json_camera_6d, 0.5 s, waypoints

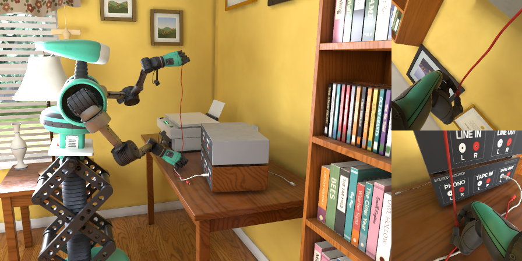R -71 189 1916, 44 59 67, 80 7 -59, 1, tips 18 34 106, 20 57 108, 6 43 70, -10 40 63, -21 39 57. L -55 -389 1812, 54 -43 73, -83 -12 54, 1, tips 17 -34 107, 18 -56 108, 6 -45 63, -10 -43 56, -22 -42 51. Base. Camera 1380, 0 -98 -22
{"right": {"position": [-0.071, 0.189, 1.916], "rotation": [0.399, -0.802, 0.444, 0.803, 0.073, -0.591], "gripper": 0.001, "thumb": [0.018, 0.034, 0.106], "index": [0.020, 0.057, 0.108], "middle": [0.006, 0.043, 0.070], "ring": [-0.010, 0.040, 0.063], "little": [-0.021, 0.039, 0.057]}, "left": {"position": [-0.055, -0.389, 1.812], "rotation": [0.149, 0.896, 0.419, -0.831, -0.116, 0.544], "gripper": 0.001, "thumb": [0.017, -0.034, 0.107], "index": [0.018, -0.056, 0.108], "middle": [0.006, -0.045, 0.063], "ring": [-0.010, -0.043, 0.056], "little": [-0.022, -0.042, 0.051]}, "base": [0.000, 0.000, 0.000]}

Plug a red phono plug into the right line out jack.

{"right": {"position": [-0.073, 0.172, 1.908], "rotation": [0.363, -0.798, 0.481, 0.821, 0.030, -0.570], "gripper": 0.000, "thumb": [0.018, 0.042, 0.102], "index": [0.020, 0.047, 0.103], "middle": [0.007, 0.043, 0.065], "ring": [-0.010, 0.040, 0.059], "little": [-0.021, 0.040, 0.052]}, "left": {"position": [-0.055, -0.389, 1.812], "rotation": [0.149, 0.896, 0.419, -0.831, -0.116, 0.544], "gripper": 0.000, "thumb": [0.017, -0.039, 0.105], "index": [0.019, -0.051, 0.105], "middle": [0.006, -0.044, 0.063], "ring": [-0.010, -0.043, 0.056], "little": [-0.021, -0.041, 0.051]}, "base": [0.000, 0.000, 0.000]}
